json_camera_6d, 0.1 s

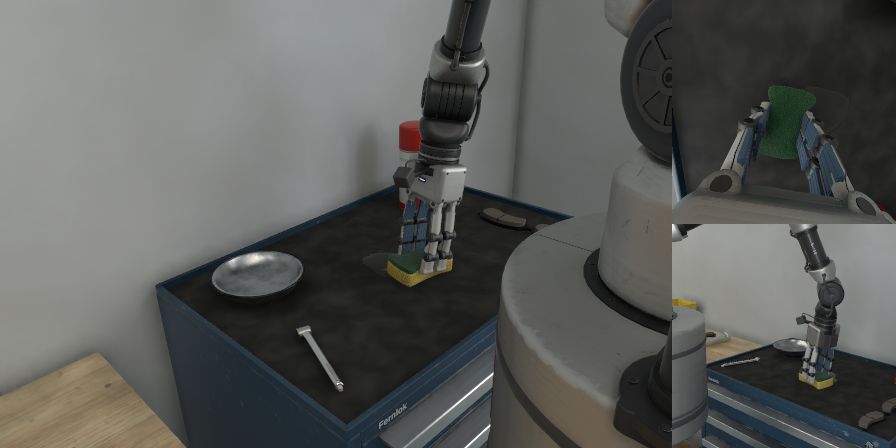R 142 48 950, -10 93 35, -52 -35 78, 45. Camera 1448, -5 -90 -42
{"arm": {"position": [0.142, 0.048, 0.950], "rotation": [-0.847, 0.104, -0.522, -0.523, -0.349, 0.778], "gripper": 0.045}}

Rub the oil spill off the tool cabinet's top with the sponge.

{"arm": {"position": [0.158, 0.062, 0.925], "rotation": [-0.849, 0.102, -0.518, -0.519, -0.337, 0.785], "gripper": 0.042}}
